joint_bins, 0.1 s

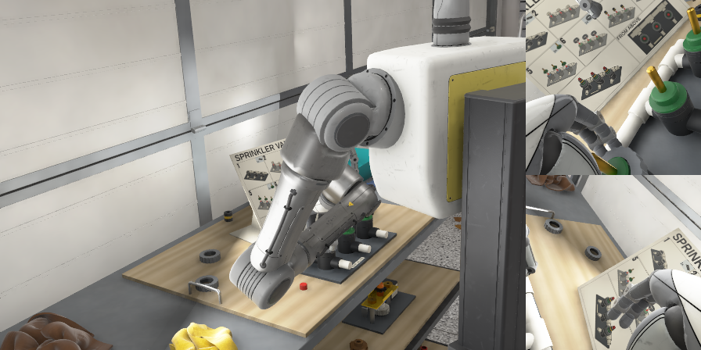R joints 50 59 -61 116 66 -50 10, 606 -161 200, 0 1 -100, 55 84 0, 76, tips 11 5 134, 26 97 136, 7 97 136, -11 43 71. L joints 23 17 -66 117 -7 -95 68, 469 -8 89, 0 1 -100, -100 10 0, 54, tips 13 -16 134, 26 -86 135, 6 -85 135, -11 -44 71. Torso joints 839. Base. Camera -700 833 741, 83 -47 -30, -52 -85 -7

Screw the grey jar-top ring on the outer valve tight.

128 128 128 128 128 128 128 187 128 128 128 128 128 128 128 128 128 128 128 128 137 143 124 133 151 155 104 93 128 126 128 128 129 129 128 129 128 128 128 128 128 128 128 128
